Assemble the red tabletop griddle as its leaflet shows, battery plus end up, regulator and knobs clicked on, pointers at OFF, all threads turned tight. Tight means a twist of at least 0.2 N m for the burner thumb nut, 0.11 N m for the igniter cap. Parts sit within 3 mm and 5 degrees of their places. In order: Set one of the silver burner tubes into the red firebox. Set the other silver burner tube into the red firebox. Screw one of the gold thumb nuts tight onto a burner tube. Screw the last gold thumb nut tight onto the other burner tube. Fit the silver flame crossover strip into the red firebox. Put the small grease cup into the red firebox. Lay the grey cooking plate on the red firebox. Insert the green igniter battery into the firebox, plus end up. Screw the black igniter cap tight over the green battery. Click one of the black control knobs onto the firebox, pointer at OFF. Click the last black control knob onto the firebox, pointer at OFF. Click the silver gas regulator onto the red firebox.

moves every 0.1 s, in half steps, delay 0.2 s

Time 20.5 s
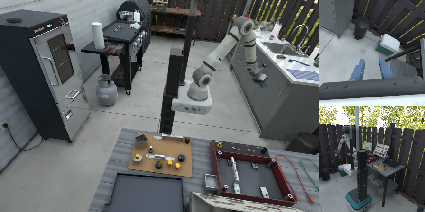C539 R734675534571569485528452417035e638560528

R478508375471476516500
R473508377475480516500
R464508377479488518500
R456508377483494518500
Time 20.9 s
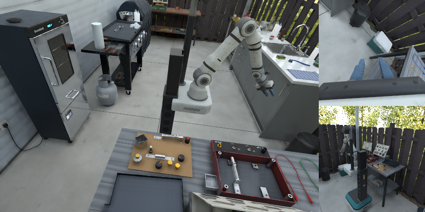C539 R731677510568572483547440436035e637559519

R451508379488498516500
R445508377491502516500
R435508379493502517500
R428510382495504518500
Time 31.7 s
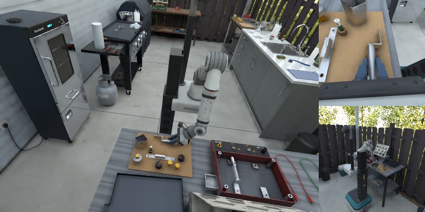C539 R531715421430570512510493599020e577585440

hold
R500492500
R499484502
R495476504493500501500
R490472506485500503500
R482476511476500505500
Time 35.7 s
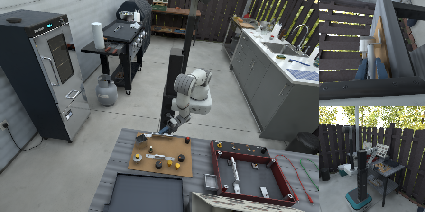C539 R515710431422516439503598522020e543616435

hold
hold
hold
R500500500500500500511
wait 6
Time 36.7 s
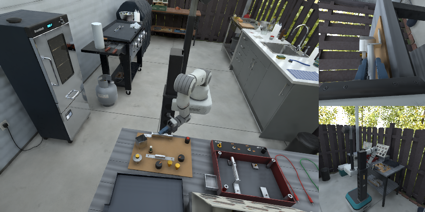C539 R515710431422516439503597522026e543615435

hold
hold
hold
R500500500504500500500
R501500503512500500500
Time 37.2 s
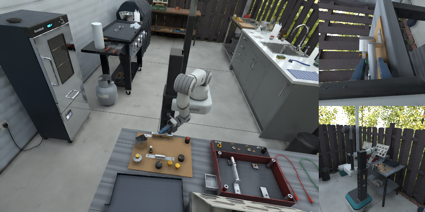C539 R515710431422516439503597522031e543615435

R500500504522500498500
R500500504531500497500
R500500504537500495500
R501500503537500495504
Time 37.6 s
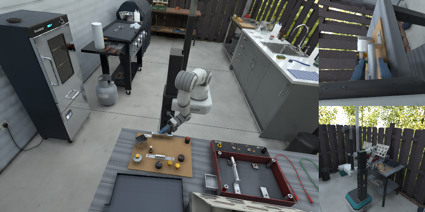C539 R514711431422526443504593537031e545608437

R502500501537500495500
R502500501537500495500
R499500502537500495500
R500500500537500495500
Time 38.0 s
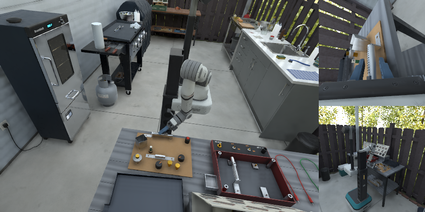C539 R515711432423543452506579561035e550594442

R500500500539500496500
R500498500539502496500
R500500500537502495500
R500500500537500495500
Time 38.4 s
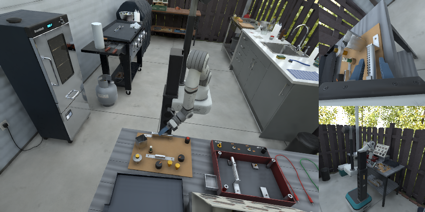C539 R514711432425556465508561579035e555587446

R498500499539500496500
R498500499539500496500
R500502500539500496500
R500504500539500496500
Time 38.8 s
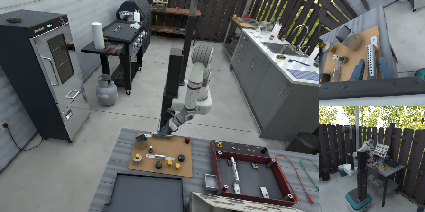C539 R514711431427566485510533594035e561580450

R498506499537500495500
R497506501532500495500
R499506502523500497500
R500506500513500498500
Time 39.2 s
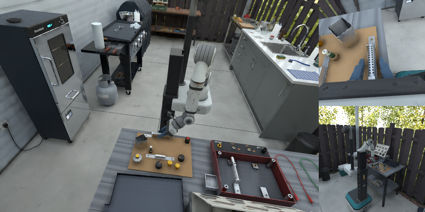C539 R514712431429570502511509599035e563580449

R500504500
hold
hold
hold
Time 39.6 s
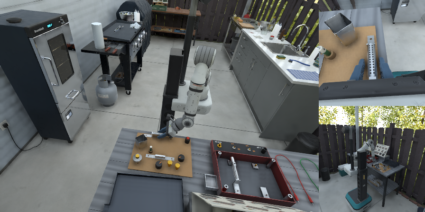C539 R514713431430571507511501599035e563581447

R500498500500500500465
hold
hold
hold
hold
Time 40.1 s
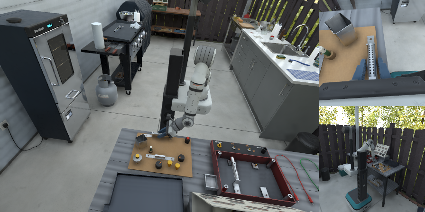C539 R514713431430571507511501599024e563581448

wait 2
R500492500
R501482498
R507464495500498500500
R515448490500494500500
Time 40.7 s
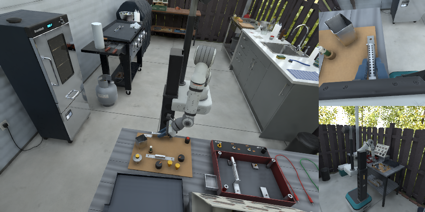C539 R514712431430571507511501599020e564580449

R530432483500490500500
R544424474500484500500
R558424466500480500500
R568432460500478500500
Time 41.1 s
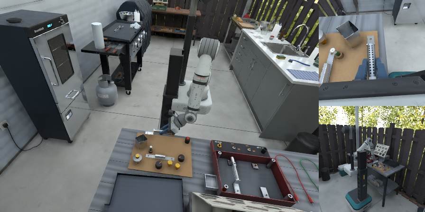C539 R518702429429571504507501600020e569572455

R580448455500474500500
R586464452500470500500
R593480449500468500500
R597492445500468500500
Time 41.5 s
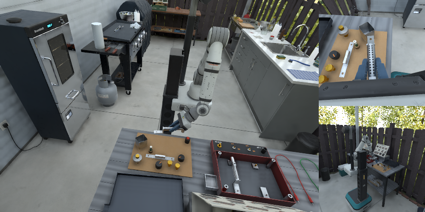C539 R535686419430571490486501599020e584561467

R601498442500466500500
R604502441500466500500
R603502443499466497500
R603502443499464497500
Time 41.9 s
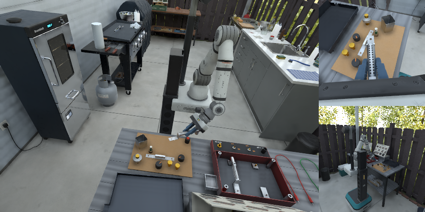C539 R554684409433570475466500594020e592561467

R606500442498464499500
R606502442500466500500
R606502442501466498500
R605502444501464498500
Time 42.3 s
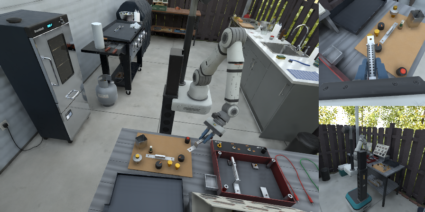C539 R577684397442570459443501582020e601562466

R606500445498464499500
R606502445498466499500
R607502443501466498500
R606502445501464498500
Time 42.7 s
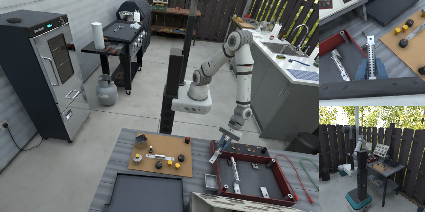C539 R603685384456571444421501562020e611566464

R606502445498464499500
R606506445498466499500
R606514445498466499500
R603522447498466499500
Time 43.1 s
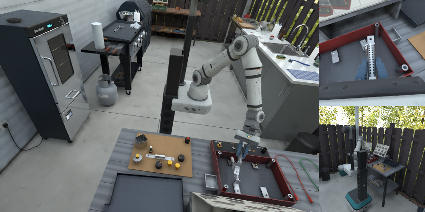C539 R623685373470571436410501543020e617569461

R588532458501470498500
R571538467501476498500
R545542477498484499500
R524542486498492499500
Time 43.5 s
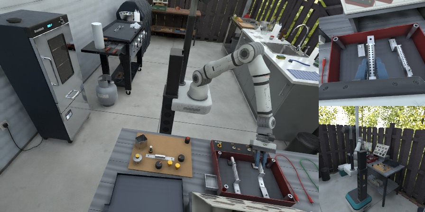C539 R647690362488571430402501518020e626579454

R510532494
R503518499
R499508502
hold
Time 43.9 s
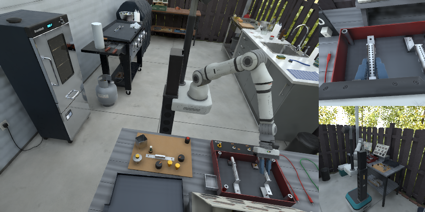C539 R652698359492570429401501513020e628583451

R498500499
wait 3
R500500500
R499502497502500501500
R497504496
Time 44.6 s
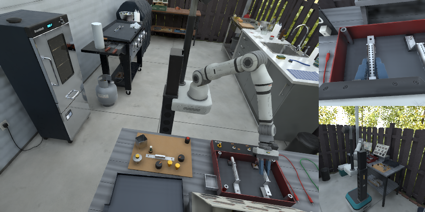C539 R652699359492570429401501513020e628584450

R497506496
R498506499
R500506500502500501500
R500506500
